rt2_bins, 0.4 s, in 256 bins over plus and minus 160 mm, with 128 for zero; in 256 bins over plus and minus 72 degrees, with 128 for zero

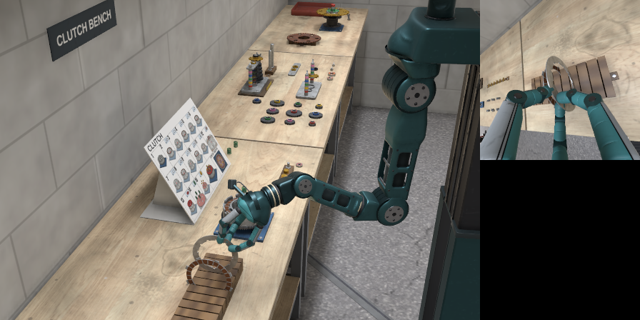R 516 159 1011, 61 25 -76, -60 -48 -64, 12, tips 0 -20 153, 2 1 146, -18 10 153. Base. Camera 304 1361 1905, 13 -87 -47, -99 -13 -2

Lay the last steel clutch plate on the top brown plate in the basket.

0 121 89 131 100 126 133 230 128 128 128 128 128 128 128 128 128 128 128 128
